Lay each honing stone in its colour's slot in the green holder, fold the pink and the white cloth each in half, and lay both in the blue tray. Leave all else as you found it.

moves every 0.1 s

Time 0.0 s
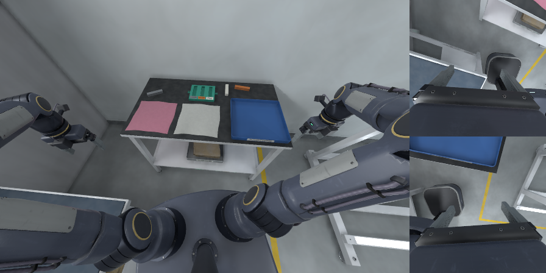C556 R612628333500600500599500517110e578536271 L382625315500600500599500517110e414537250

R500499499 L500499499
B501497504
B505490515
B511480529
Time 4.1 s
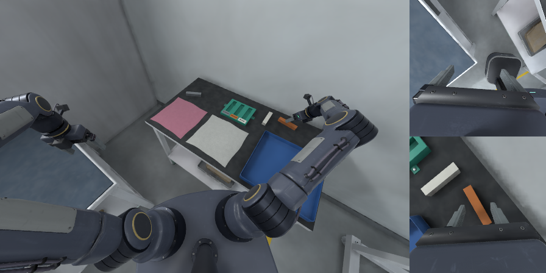C556 R638668395486591540594500535059e607583311 L382625315500600500599500517110e414537250

hold
R499500499
R498507500
R498514501
R498516500
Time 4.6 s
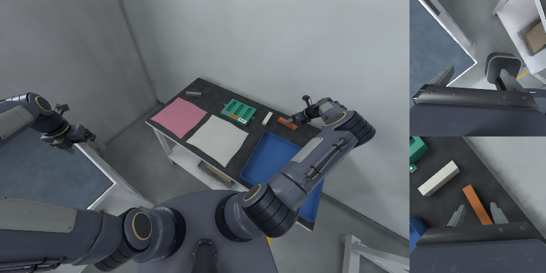C556 R637672395485591540594500535059e608585312 L382625315500600500599500517110e414537250

R499513499500500500460
R500507499500500501460
R500502499500500500460
hold
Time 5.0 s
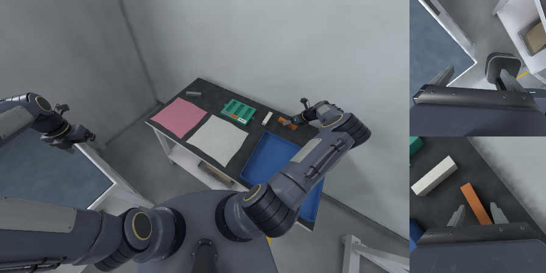C556 R637676395485591540594501535059e608588313 L382625315500600500599500517110e414537250

R499498499500500500460
R500498500500500500460
R500499500500500500490
R500499499500500500490
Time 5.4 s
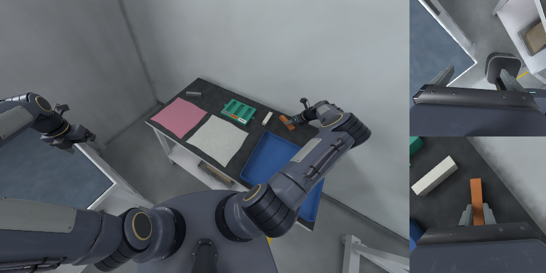C556 R637675395485591539594500535025e608588313 L382625315500600500599500517110e414537250

R500497499500500500490
R499484499500501500490
R496469501501502500500
R481464507501507500500
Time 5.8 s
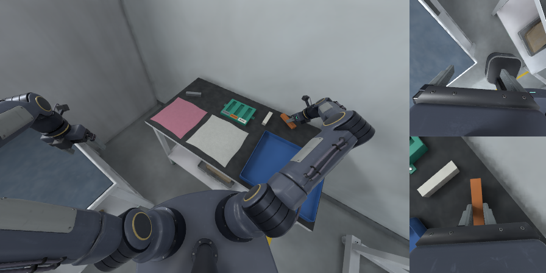C556 R637669396486591540594500534024e607583312 L382625315500600500599500517110e414537250

R463469513501512500500
R450480518501517500500
R446491519501519500500
R444497521502520500500
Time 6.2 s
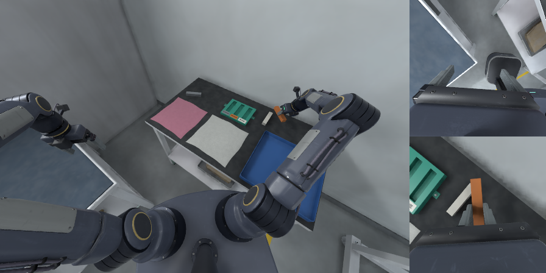C556 R618661403495590543599500511024e595569314 L382625315500600500599500517110e414537250

R444498521502520500500
R445498520501520501500
R445498520501520500500
R445498520502520500500
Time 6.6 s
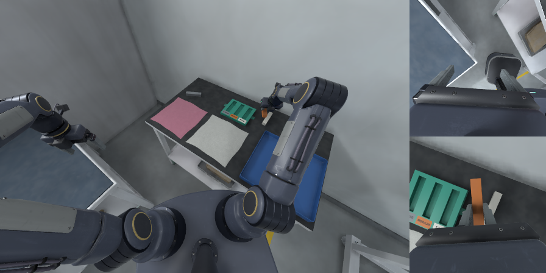C556 R595661412508589544598500481024e573563324 L382625315500600500599500517110e414537250

R443498520502520500500
R446499519501520499500
R446500519501519499500
R455502516502516499500
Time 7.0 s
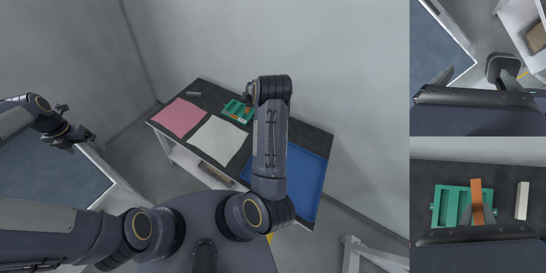C556 R574661419520588542590500457024e545566331 L382625315500600500599500517110e414537250

R465507512502513500500
R481515506501507500500
R492519502501503500500
R499513500
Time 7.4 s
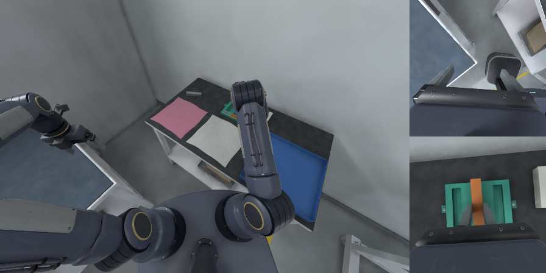C556 R561667424528587540582500443024e534574335 L382625315500600500599500517110e415537250

hold
hold
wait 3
R501498498
hold
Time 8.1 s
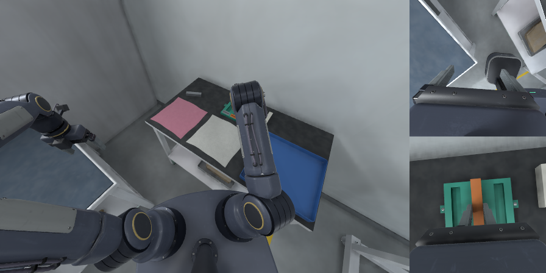C556 R561668424527587540582500443024e533574335 L382625315500600500599500517110e414537250

hold
hold
R500500500
R500502499499500500500
R499504499
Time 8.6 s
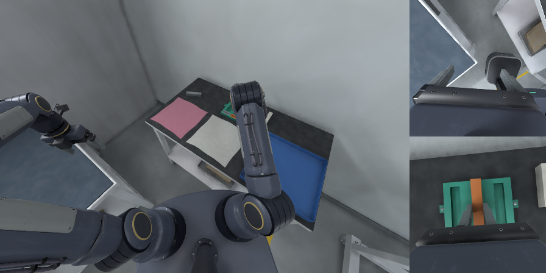C556 R561669424527588540582500443024e534575335 L382625315500600500599500517110e414537250

R499504499
R500504499
R501503499
R500503499
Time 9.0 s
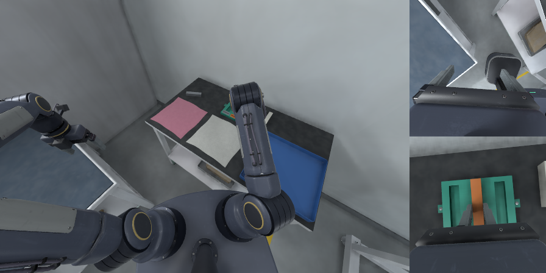C556 R561671424527588539582500443024e533576336 L382625315500600500599500517110e414537250

R499502497
R498501495
R499501496499500501500
R500502499497500502500
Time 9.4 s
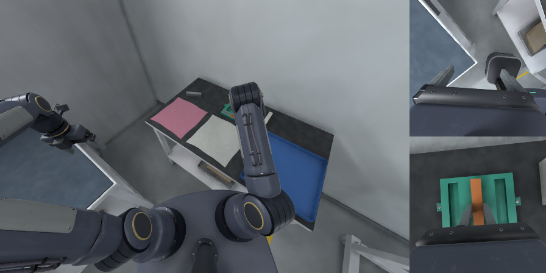C556 R560672423527588539582500443024e533576336 L382625315500600500599500517110e415537250

R501504501496500503500
R501504501497500502500
R501502500498500501500
hold
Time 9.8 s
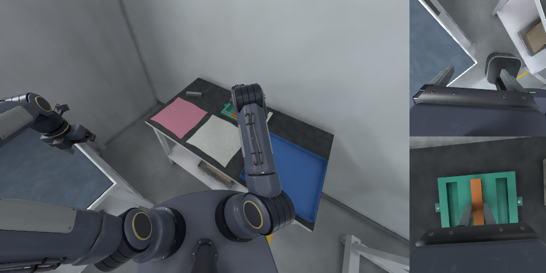C556 R560674423525591534582499443024e536578337 L382625315500600500599500517110e415537250

hold
hold
hold
R501500499500500500518
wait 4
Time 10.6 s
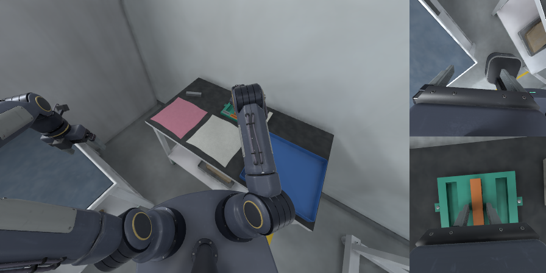C556 R560674423524591534582499443042e536578337 L382625315500600500599500517110e414537250

hold
R501493499
R503481498
R514475494
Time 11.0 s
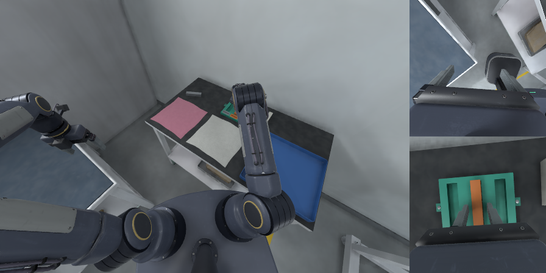C556 R561672423525591534582499443042e536576336 L382625315500600500599500517110e414537250

R532478487500501500500
R546486481500501500504
R550492479500501500500
R552495478
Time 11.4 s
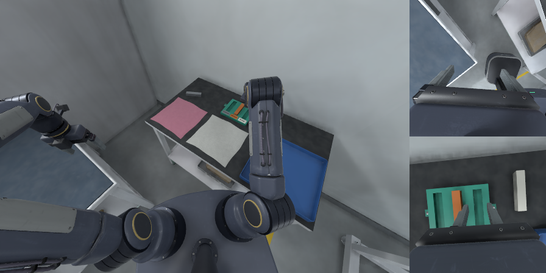C556 R578664416525591534581499442042e546568333 L382625315500600500599500517110e414537250

R553496478500501501500
R551497479500501501500
R549499480500501500500
R539504483
